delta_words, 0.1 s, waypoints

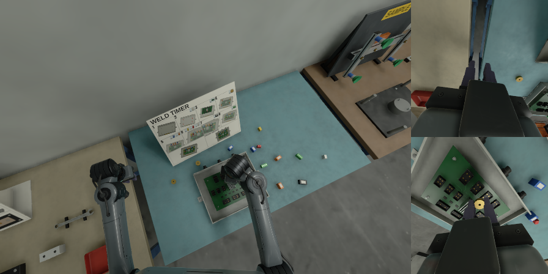R 109 788 113, 0 100 0, 17 0 99, 22. L -344 777 97, 0 100 0, 94 0 35, 22. Base. Camera 1714, 0 93 36, 100 0 0

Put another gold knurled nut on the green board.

R right 41 down 2 away 14 ccw 9 close 10 L right 0 tipaway 0 B500500500
